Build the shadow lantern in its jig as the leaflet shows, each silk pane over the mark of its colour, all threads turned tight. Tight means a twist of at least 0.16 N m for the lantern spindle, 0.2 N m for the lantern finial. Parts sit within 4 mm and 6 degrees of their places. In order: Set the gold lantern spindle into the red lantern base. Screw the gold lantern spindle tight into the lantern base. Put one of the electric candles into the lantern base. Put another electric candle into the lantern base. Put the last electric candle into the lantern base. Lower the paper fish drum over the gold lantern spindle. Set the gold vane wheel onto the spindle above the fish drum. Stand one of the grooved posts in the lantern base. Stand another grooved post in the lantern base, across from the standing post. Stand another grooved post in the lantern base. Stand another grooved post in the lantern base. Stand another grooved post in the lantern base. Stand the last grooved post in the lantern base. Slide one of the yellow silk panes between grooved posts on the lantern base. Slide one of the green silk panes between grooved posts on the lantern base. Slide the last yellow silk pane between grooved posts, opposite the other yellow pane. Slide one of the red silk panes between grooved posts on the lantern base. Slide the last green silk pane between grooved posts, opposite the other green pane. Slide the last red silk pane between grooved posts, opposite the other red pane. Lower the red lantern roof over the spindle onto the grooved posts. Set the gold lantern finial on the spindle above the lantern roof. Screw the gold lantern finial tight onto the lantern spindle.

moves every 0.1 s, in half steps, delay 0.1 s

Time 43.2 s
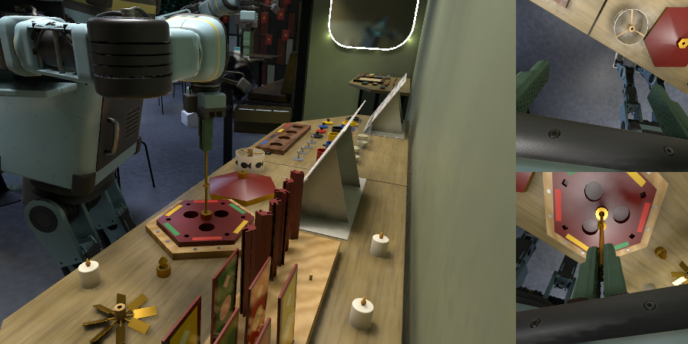C522 R473566450499600500530500405005e460512374 L493524575500600500493500400110e443497627

R502500501498614499500e502494501
R502500501500612500500
R502500501498612499500
R502500501498612499500
R502500501498612499500e500494500
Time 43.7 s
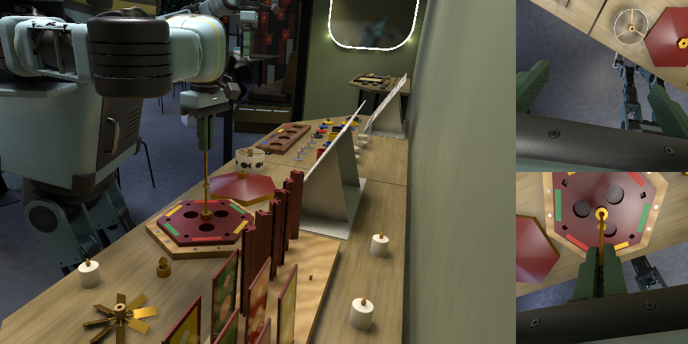C522 R473566450500600500440500420006e460511374 L493524575500600500493500400110e443497627

R502500501498612499500
R502500501498604499500
R499500502500566500500
R501500503500526500500
hold
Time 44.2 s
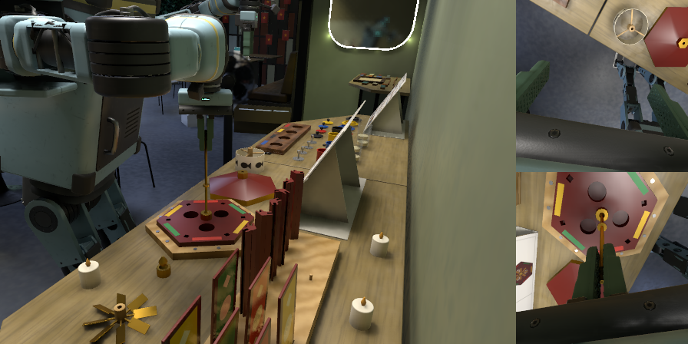C522 R473566450500600500401500488005e460511374 L493524575500600500493500400110e443497627

hold
R501500503500498500540
hold
hold
hold
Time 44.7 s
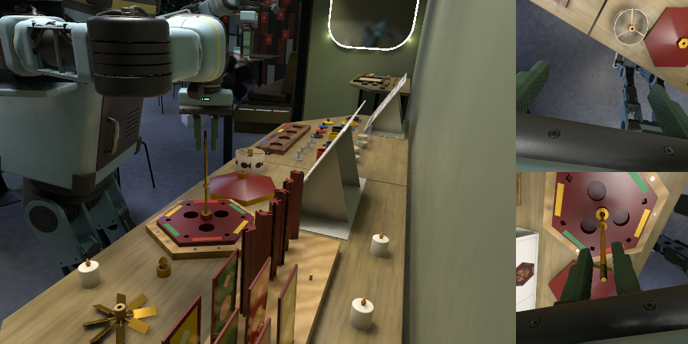C522 R474566450500600500401500488037e460511375 L493524575500600500493500400110e443497627

hold
hold
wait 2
R497502501500482500500
R493504502500460500500
R490506503502434501500e502500501
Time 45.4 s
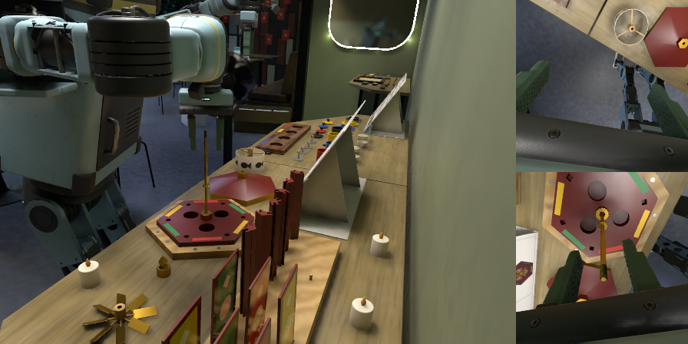C522 R473566450500600500401500483045e460511375 L493524575500600500493500400110e443497627

R488508504502416501500e502500501
R486508503502406501500e502504501
R488506504502402501500e501504503
R487510501499400502500e501506503
R488508498500400500500e498504499
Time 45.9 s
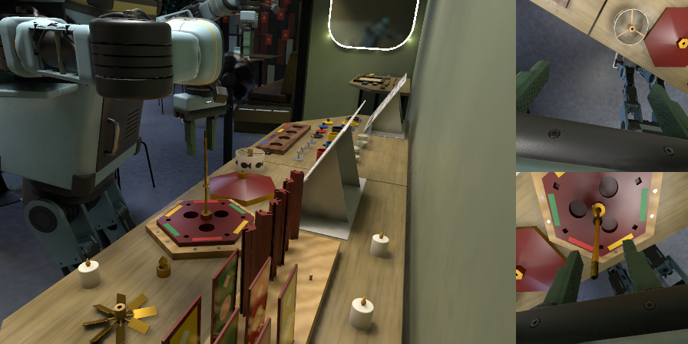C522 R470568451499600501448500414045e461512375 L493524575500600500493500400110e443497627

R490508492500400500500e494502493
R497506486500402500500
R504502478501402498500
R508504473501402496500
R511506470505402493500
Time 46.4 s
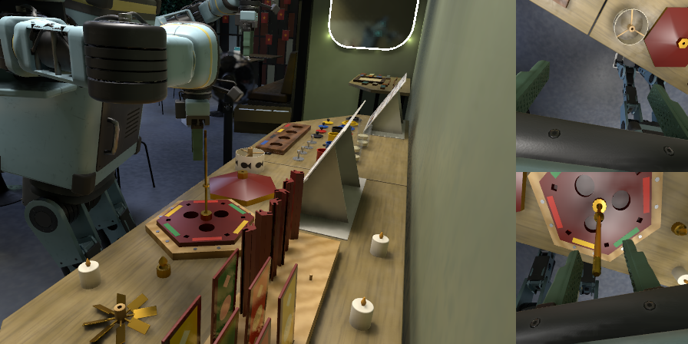C522 R469570447500600500537500407045e457513371 L493524575500600500493500400110e443497627

R515510471511404489500e454504457
R518520475518410487500e444510451
R520530482525416486500
R515540495533424487500
R511546506536430488500
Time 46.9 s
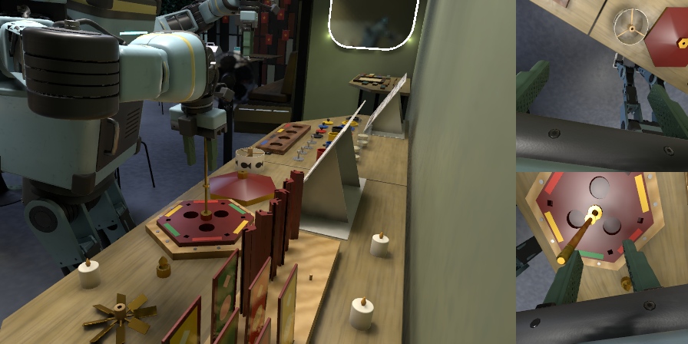C522 R473575441506598518594501465045e442518358 L493524575500600500493500400110e443497627

R503558520541438492500
R497568531546444496500
R494570534544450502500
R492566533541456505500
R492550527535468504500
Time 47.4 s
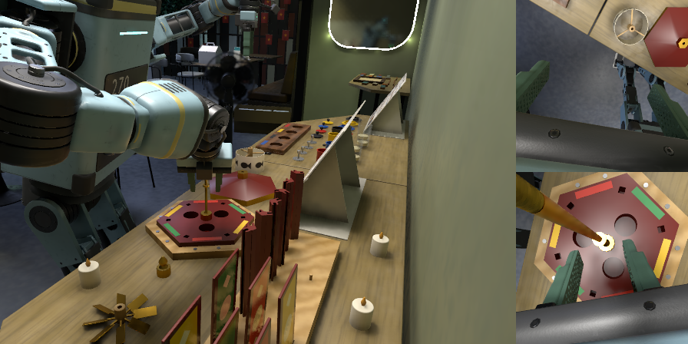C522 R473592448489583554598501518045e437531357 L493524575500600500493500400110e443497627

R496532518524478505500e510526512
R497516509512488502500
hold
hold
hold
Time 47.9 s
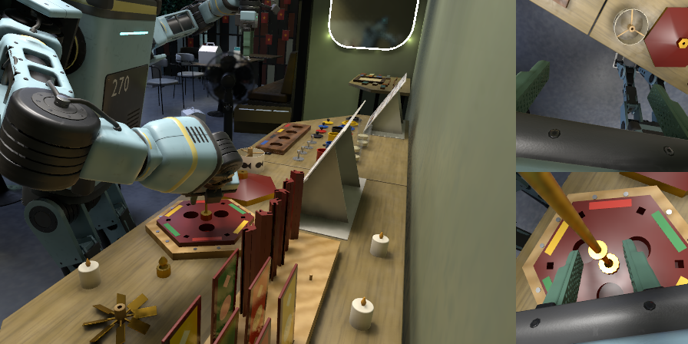C522 R472598451479574564595500531045e438534359 L493524575500600500493500400110e443497627

R503520499
R506538500
R504546501
R502540501
R498524499
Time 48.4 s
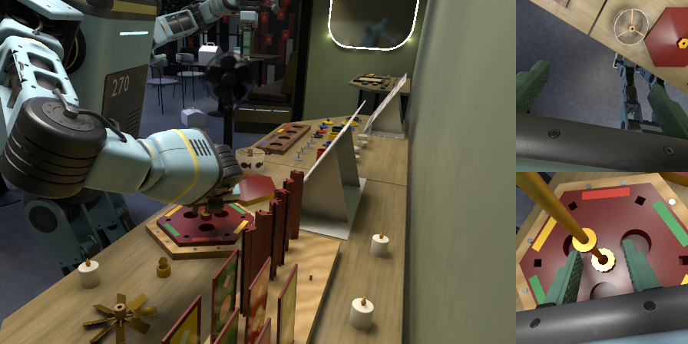C522 R473606451479574564595500531045e439539361 L493524575500600500493500400110e443497627

R500508500498500499500
hold
R500500500
R500500500500500500460
R500500500500500500460
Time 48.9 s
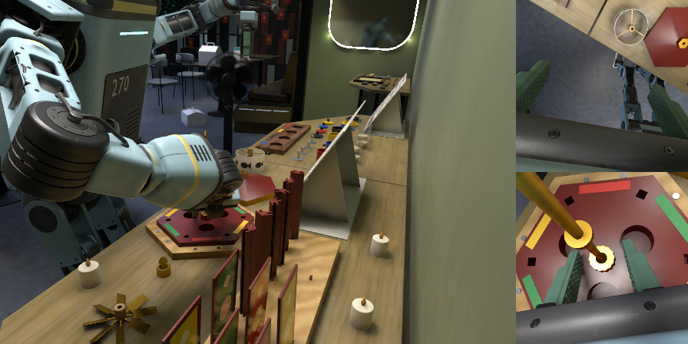C522 R473608451479575563595500531041e439539361 L493524575500600500493500400110e443497627

R500500500500500500460
R500500500500500500473
hold
hold
R502500501500510500500
R502500501500522500500
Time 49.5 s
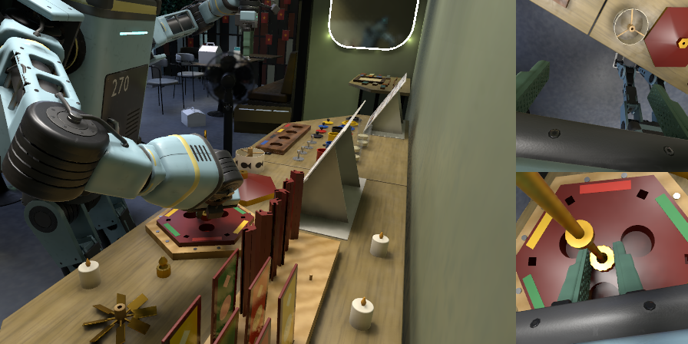C522 R473608451479575563595500531025e439539361 L493524575500600500493500400110e443497627

R502500501500528500500
R502500501500526500500
R502498501500526500500
R502498501500526500500e485490488
R502498501500528500500
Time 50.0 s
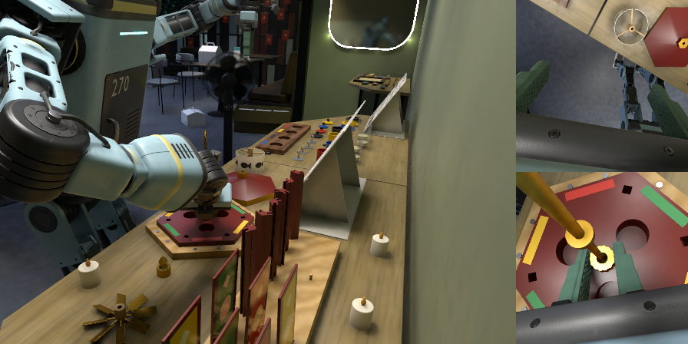C522 R474608451495575566600500508025e434538358 L493524575500600500493500400110e443497627

R502498501502526501500
R502498501502520501500
R501498503500514500500
R501498503500512500500
R501498503500510500500
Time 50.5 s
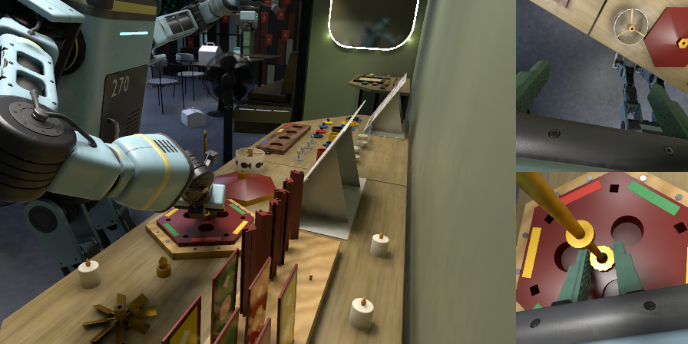C522 R474608451507575566599500490025e431537356 L493524575500600500493500400110e443497627

R500500500500496500500
hold
hold
hold
hold
R500500500500508500500
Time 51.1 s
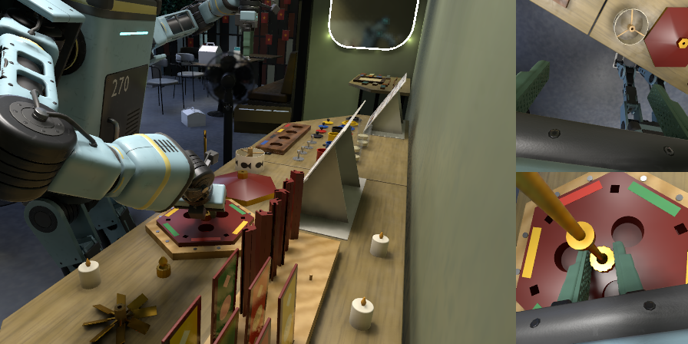C522 R474608451506575566600500492025e431537356 L493524575500600500493500400110e443497627

R500500500500516500500
hold
hold
hold
R501500498500504500520
hold
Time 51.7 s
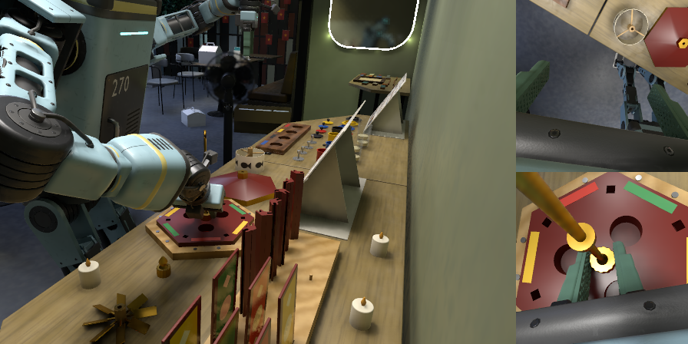C522 R474608451510575566599499486025e430537356 L493524575500600500493500400110e443497627

hold
R500500500
hold
hold
R499484487
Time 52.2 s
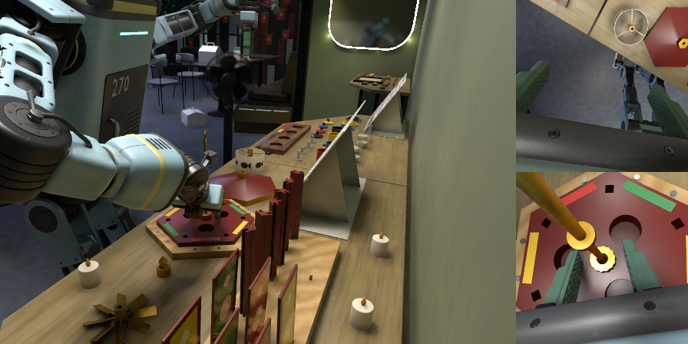C522 R474608451511575565599499484045e430537355 L493524575500600500493500400110e443497627

R495468473
R496460466
R502458467
R520450465
R535440464
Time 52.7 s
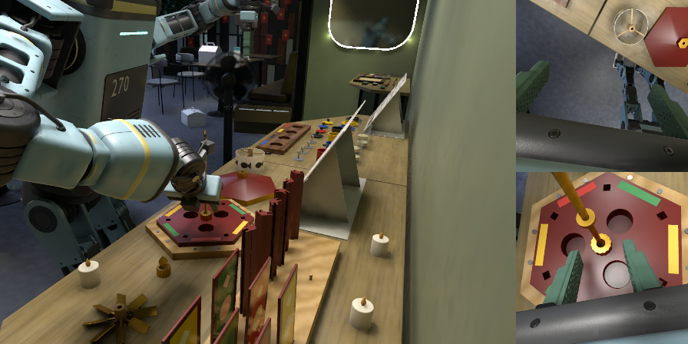C522 R474598444511575565599499484045e424531351 L493524575500600500493500400110e443497627

R549426461
R556418459
R554416458
R548420462
R536438473e507476498
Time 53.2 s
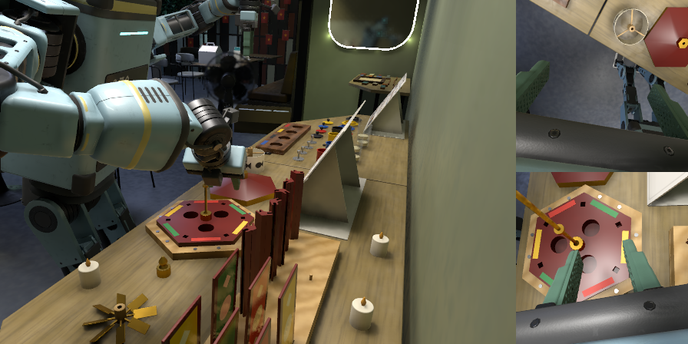C522 R488575432511575566599499485045e422523349 L493524575500600500493500400110e443497627

R523462483
R512482492
hold
hold
hold
B500500504
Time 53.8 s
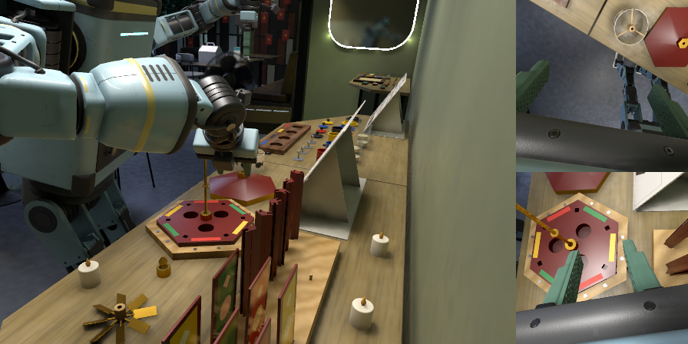C522 R491570430511575566599499485045e423520349 L493524575500600500493500400110e443497627

R500500500 B501501518
B501502536
B501502551
B502502560
B502502562
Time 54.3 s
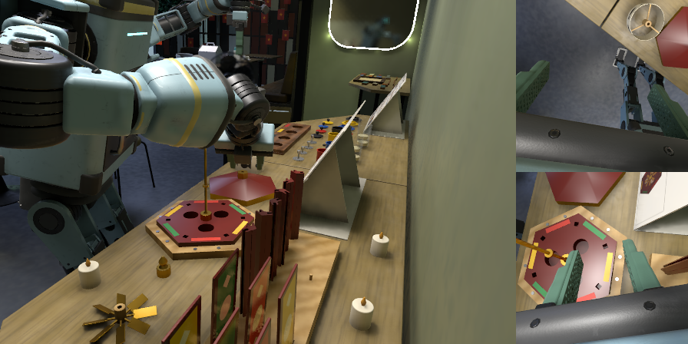C522 R498570442503575567600499496045e437520353 L483524586500600500505500400110e431497631

B502503557
B501502546
B501501530
hold
hold
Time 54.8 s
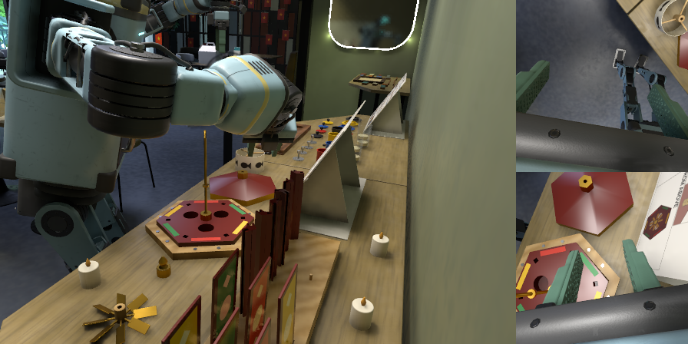C522 R506570461492575566599499513045e464520364 L466524601500600500521500402110e404497636

hold
hold
hold
R522504487496510499500
R549508471492524499500
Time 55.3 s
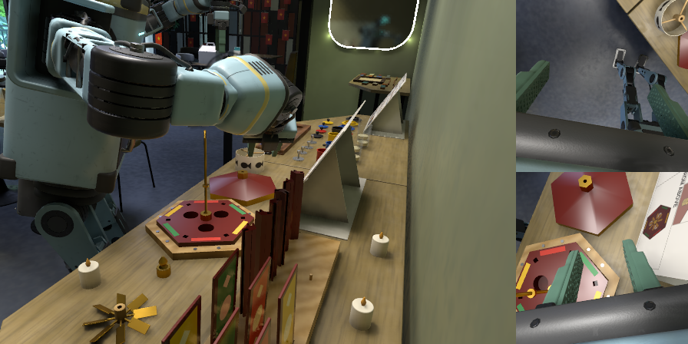C522 R506570460492575566599499512045e463520364 L467524600500600500521500402110e405497636

R580514453489538502500
R600518439485548501503
R610522434482552502500
R614526434483554504500
R616534436485554505500e533500525
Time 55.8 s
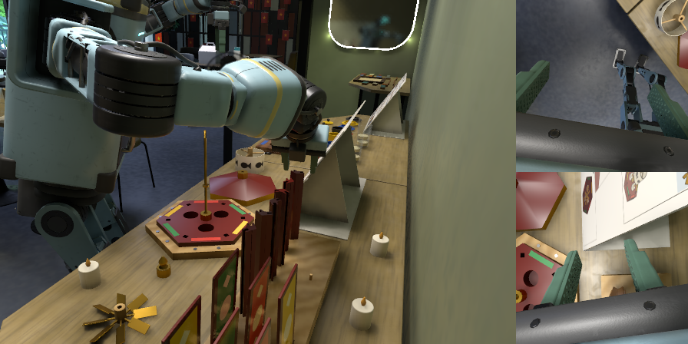C522 R533575444518583552595500468048e466520366 L467524600500600500521500402110e405497636

R614542440485552505503e542502535
R612550446485554507500e550510544
R607560454486556508500e556516555
R602566466488558508500
R598562477488556508500
